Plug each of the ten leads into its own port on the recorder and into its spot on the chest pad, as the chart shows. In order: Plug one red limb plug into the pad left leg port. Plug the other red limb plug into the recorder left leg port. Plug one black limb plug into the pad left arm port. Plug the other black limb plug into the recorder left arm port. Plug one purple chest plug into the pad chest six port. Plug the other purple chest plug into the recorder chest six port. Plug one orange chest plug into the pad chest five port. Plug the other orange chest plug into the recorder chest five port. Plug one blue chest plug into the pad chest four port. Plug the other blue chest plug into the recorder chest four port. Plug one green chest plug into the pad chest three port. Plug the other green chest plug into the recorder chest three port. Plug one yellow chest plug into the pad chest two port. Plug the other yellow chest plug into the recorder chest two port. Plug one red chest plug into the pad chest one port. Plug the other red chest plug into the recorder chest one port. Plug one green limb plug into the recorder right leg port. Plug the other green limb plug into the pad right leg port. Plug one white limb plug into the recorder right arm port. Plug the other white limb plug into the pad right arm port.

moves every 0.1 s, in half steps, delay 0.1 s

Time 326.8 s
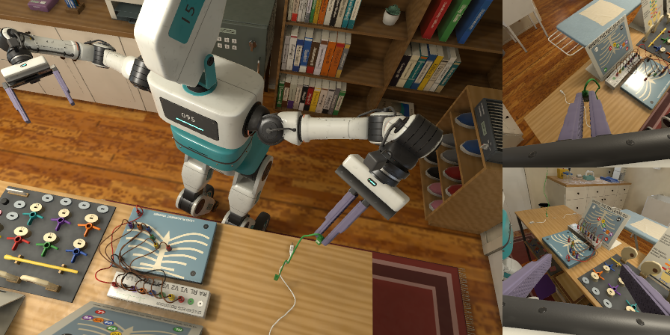C557 R344698428550544426417500444128e359711515 L540659312448574457436500577011e592663390

hold
hold
hold
hold
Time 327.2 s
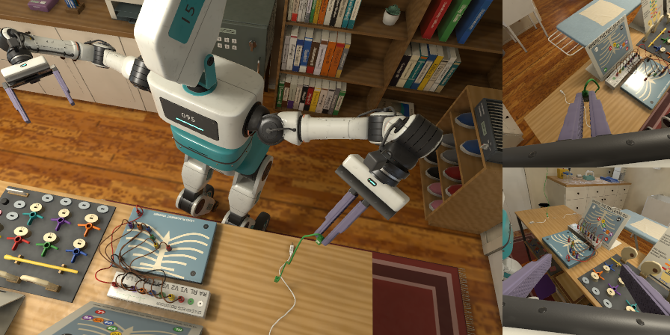C557 R344698428550544426417500444128e359711515 L540659312448574457436500577011e592663390

hold
hold
hold
hold
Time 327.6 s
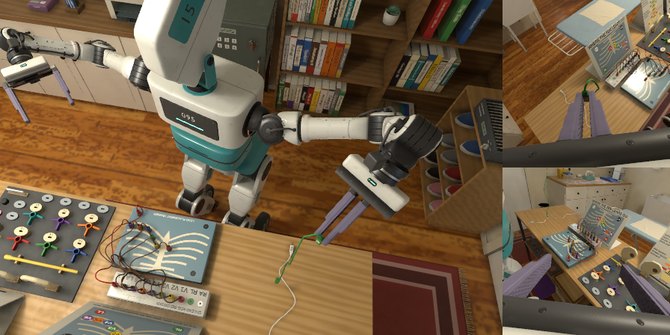C557 R344698428550544426417500444128e359711515 L540659312448574457436500577011e592663390

hold
hold
hold
hold
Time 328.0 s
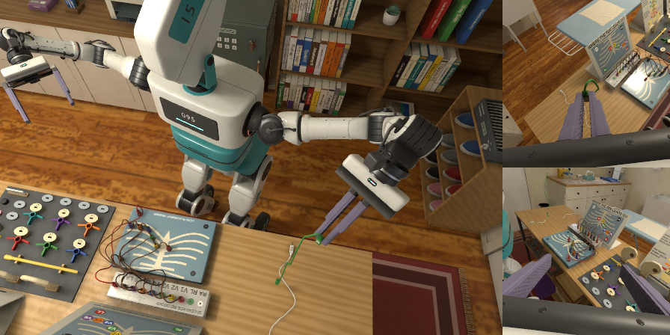C557 R344698428550544426417500444128e359711515 L540659312448574457436500577011e592663390

hold
hold
hold
hold
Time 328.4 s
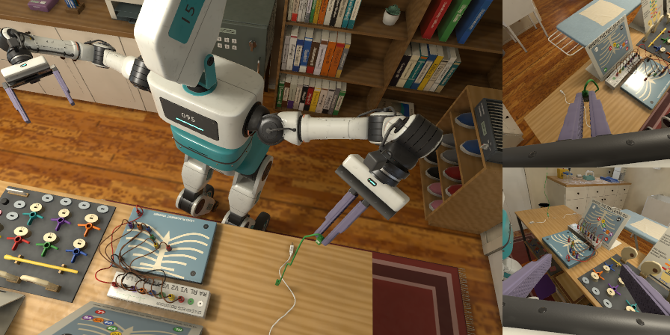C557 R344698428550544426417500444128e359711515 L540659312448574457436500577011e592663390

hold
hold
hold
hold
